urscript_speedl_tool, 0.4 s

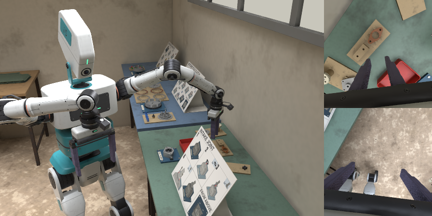R -252 646 915, 0 100 0, -79 0 -62, 128. L 285 859 1494, 0 100 -1, -49 0 -87, 39. Base. Camera 1756, -1 42 91, 100 2 0

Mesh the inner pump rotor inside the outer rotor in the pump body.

speedl(in_tool([0.000, 0.000, 0.000, 0.00, 0.00, 0.00]), a=5) # right
rq_move(0) # right
speedl(in_tool([0.003, 0.003, 0.000, 0.00, 0.00, 0.00]), a=5) # left
rq_move(176) # left
set_base([0.205, -0.012, -0.315])
